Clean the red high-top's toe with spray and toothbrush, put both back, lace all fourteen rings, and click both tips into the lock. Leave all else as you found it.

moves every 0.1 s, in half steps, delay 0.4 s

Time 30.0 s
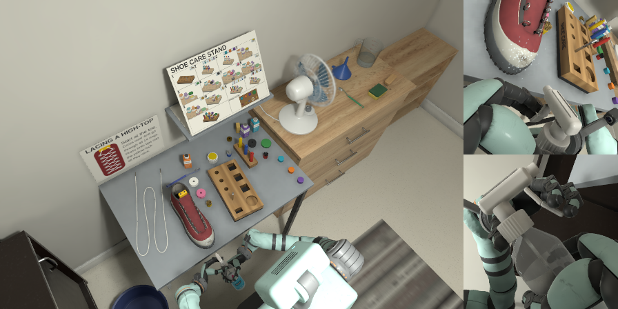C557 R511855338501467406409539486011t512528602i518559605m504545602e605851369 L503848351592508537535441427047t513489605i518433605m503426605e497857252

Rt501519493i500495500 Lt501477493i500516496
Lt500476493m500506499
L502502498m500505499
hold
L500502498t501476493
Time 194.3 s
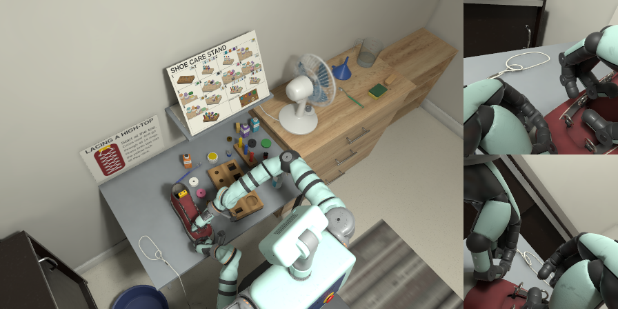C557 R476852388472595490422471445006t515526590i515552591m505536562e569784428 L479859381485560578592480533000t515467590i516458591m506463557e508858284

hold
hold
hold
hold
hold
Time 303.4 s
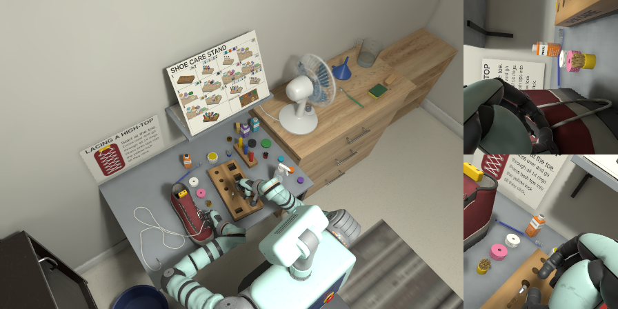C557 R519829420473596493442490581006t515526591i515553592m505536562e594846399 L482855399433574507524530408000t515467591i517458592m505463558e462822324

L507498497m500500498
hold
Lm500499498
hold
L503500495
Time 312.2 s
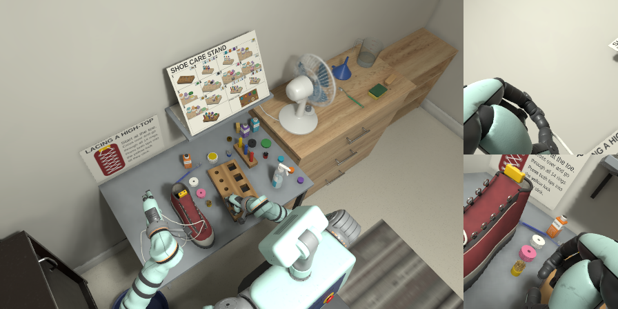C557 R509838405473596493442490581006t515526591i515553592m505536562e591849392 L443750371472567569539574445000t515467591i517458592m505462553e438787277

L475578487486500491500
L485582495486498489500
L487584498486498489500
L491582504484500491500
L501564524488500492500e497526545
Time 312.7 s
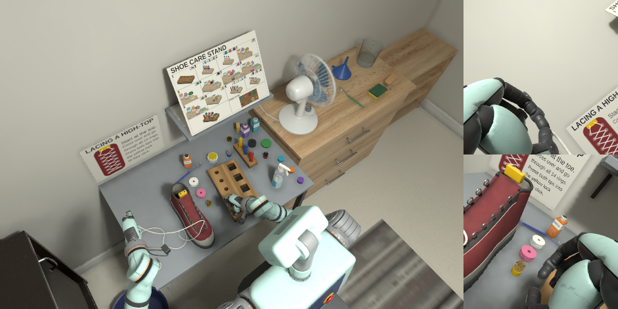C557 R508838405473596493442490581006t515526591i515553592m505536562e591849392 L428768361477574563544565438000t515467591i517458592m505462553e444803265

L509548545491500494500e489520569
L513542557491500494500
L513540559493498495500
L513538559495498495500
L515536558495500495500
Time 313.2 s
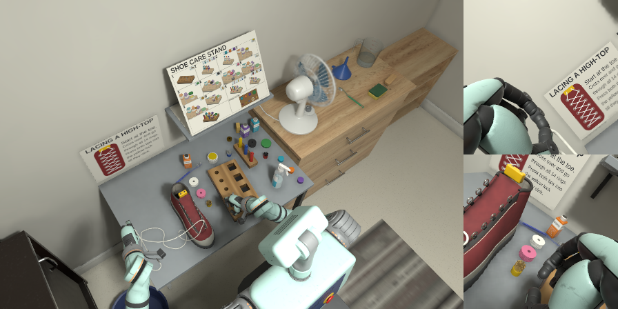C557 R508838405473596493442490581006t515526591i515553592m505536562e591849392 L424790363484584552549552431000t515467591i517458592m505462553e447811263

L517534554495500497500
L520530549495500497500
L523522542495500497500
L524516538
L524514538500500498500
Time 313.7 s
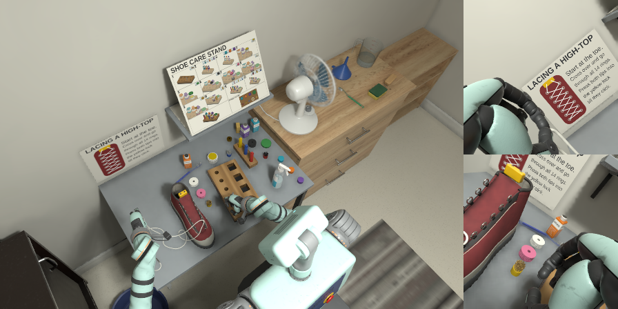C557 R508838406473596493442490581006t515526591i515553592m505536562e591849392 L427802380489588546552544427000t515467591i517458592m505462553e446814278

L524516538500500498500
L525516536498500498500
L525516536
L525516536498500498500
L523514534
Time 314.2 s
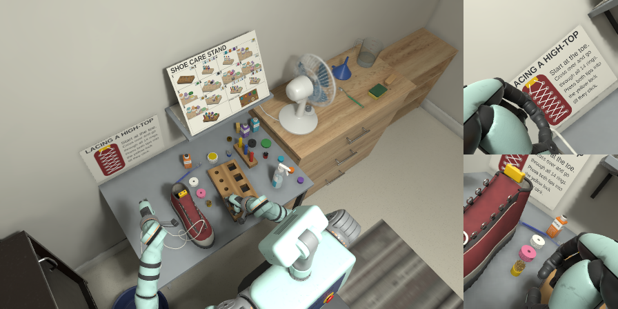C557 R508838406473596493442490581006t515526591i515553592m505536562e591849392 L432809392491590542554540426000t515467591i517458592m505462553e447817290

L516508519
L507502505500500500500
L504500497
hold
hold
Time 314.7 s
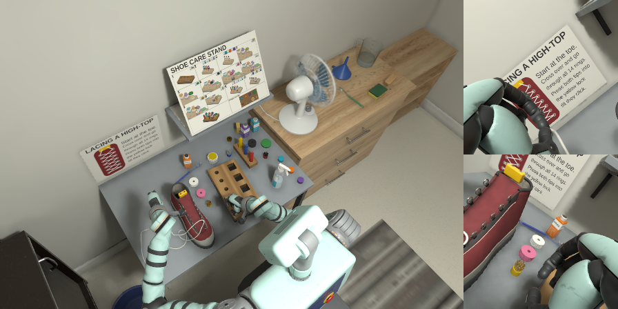C557 R509838406473596493442490581006t515526591i515553592m505536562e591849392 L437813403492591540554537425000t515467591i517458592m505462553e449819301

hold
hold
hold
hold
hold
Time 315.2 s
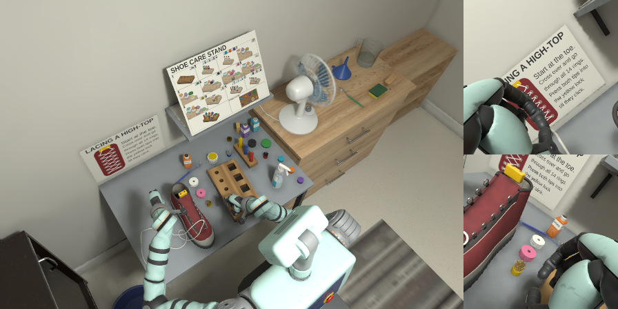C557 R509838406473596493442490581006t515526591i515553592m505536562e591849392 L438814404492591540554537425000t515467591i517458592m505462553e450819302

hold
hold
hold
hold
L506500499
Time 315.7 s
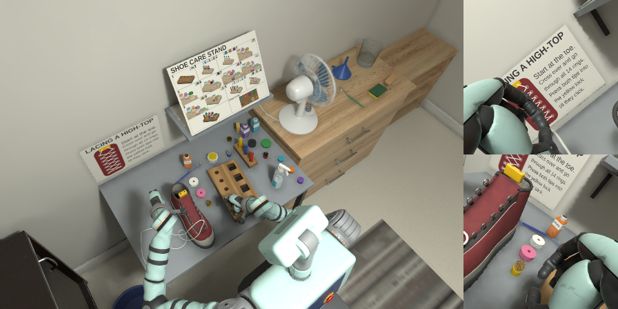C557 R509838406473596493442490581006t515526591i515553592m505536562e591849392 L438814404492591540554537425000t515467591i517458592m505462553e450819302

L512498508
L518494517
L518494521
L518494521
L520496521
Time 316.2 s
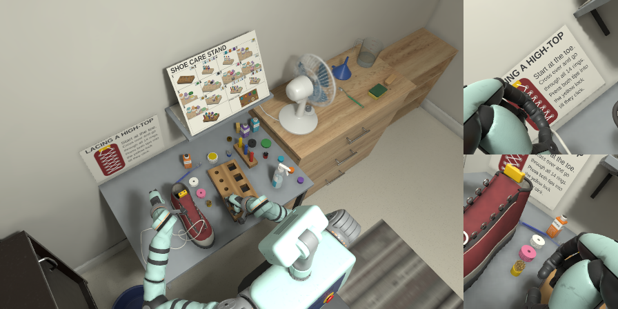C557 R509838406473596493442490581006t515526591i515553592m505536562e591849392 L438814404492591540554537425000t515467591i517458592m505462553e450819302

L516496517
L498500500
L480506483
L471508475
L471508475
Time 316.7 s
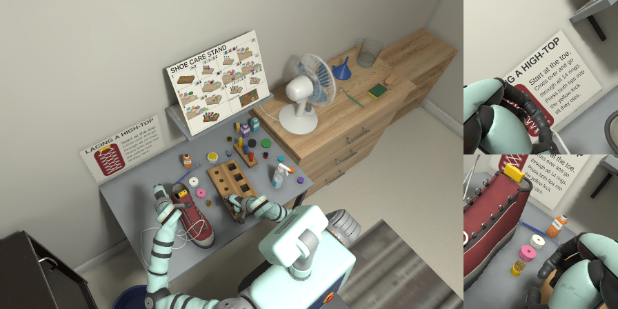C557 R509838406473596493442490581006t515526591i515553592m505536562e591849392 L442812410492591540554537425000t515467591i517458592m505462553e451819308

L469516476
L466524474
L464532472
L464540472
L464544470
